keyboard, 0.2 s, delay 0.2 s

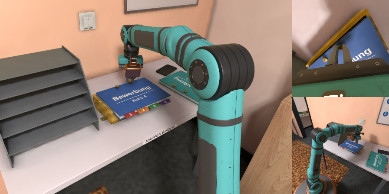R -36 539 947, 0 100 -1, 99 0 16, 15. Base. Camera 641, 4 56 83, 100 -8 0

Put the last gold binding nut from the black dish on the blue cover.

> s1 e17 x4
